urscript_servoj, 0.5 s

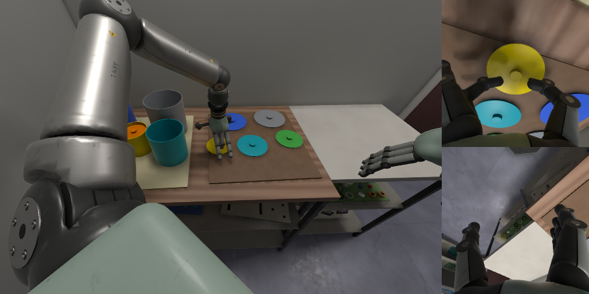R joints 135 19 -124 94 -71 41 69, 545 -127 235, 0 0 -100, 0 100 0, 126, tips 0 -75 145, 23 74 147, 0 74 147, -23 74 147. L joints -48 136 20 98 -49 23 11, 531 417 37, 0 1 -100, 55 83 1, 38, tips 0 29 129, 23 -103 129, 0 -27 131, -23 -103 129. Torso joints 654. Base. Head 40 45. Camera 117 54 563, 54 45 -71, 64 -77 0
servoj([2.3614, 0.3396, -2.1594, 1.6425, -1.2455, 0.7111, 1.1984]) # right
rq_move(0) # right
set_thumb([0.000, -0.075, 0.145]) # right
set_index([0.023, 0.074, 0.147]) # right
set_middle([0.000, 0.074, 0.147]) # right
set_ring([-0.023, 0.074, 0.147]) # right
servoj([-0.8399, 2.3752, 0.3572, 1.7117, -0.8608, 0.4012, 0.1967]) # left
rq_move(178) # left
set_thumb([0.000, 0.029, 0.129]) # left
set_index([0.023, -0.103, 0.129]) # left
set_middle([0.000, -0.027, 0.131]) # left
set_ring([-0.023, -0.103, 0.129]) # left
set_torso([0.654])
set_base([0.000, 0.000, 0.0000])
set_head([0.6995, 0.7868])

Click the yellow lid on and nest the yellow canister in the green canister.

servoj([2.3604, 0.3376, -2.1603, 1.6396, -1.2454, 0.7120, 1.1971]) # right
servoj([-0.8995, 2.3784, 0.3631, 1.6966, -0.8234, 0.3714, 0.2052]) # left
rq_move(206) # left
set_thumb([0.000, 0.023, 0.129]) # left
set_middle([0.000, -0.018, 0.130]) # left
set_ring([-0.023, -0.102, 0.130]) # left
set_base([0.000, 0.000, 0.0001])
set_head([0.6965, 0.7873])
